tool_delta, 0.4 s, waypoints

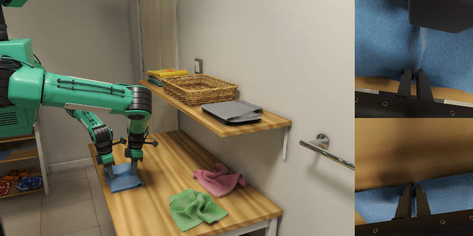R -218 661 1282, -12 99 -6, 36 -1 -93, 9. L -312 660 1243, 13 99 4, 37 -1 -93, 10. Base. Camera 679, -1 30 95, 100 2 0

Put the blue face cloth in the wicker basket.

R493501455500501501495 L507499455500500501495 B500500500
